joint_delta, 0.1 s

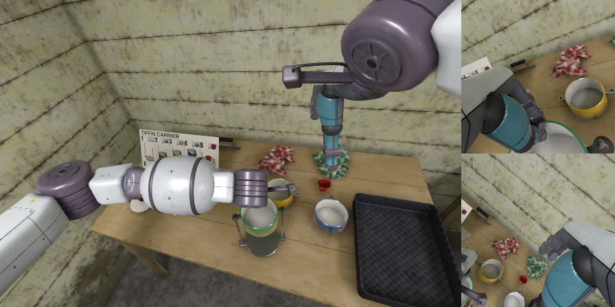R joints 9 119 15 121 95 -53 43, 578 -384 556, 0 0 -100, 100 0 0, 119, tips 21 -14 152, 30 130 154, 6 130 155. L joints 91 4 -93 93 41 -97 105, 649 -221 218, 1 -1 -100, -96 -28 0, 0, tips 22 -50 153, 30 -64 155, 7 -65 153. Torso joints 542. Base. Camera 231 -288 858, 69 20 -70, 13 -98 -15

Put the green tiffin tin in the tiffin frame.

R499500500500500500500500 L491499496494493507501500t508461480i498528486m500510495
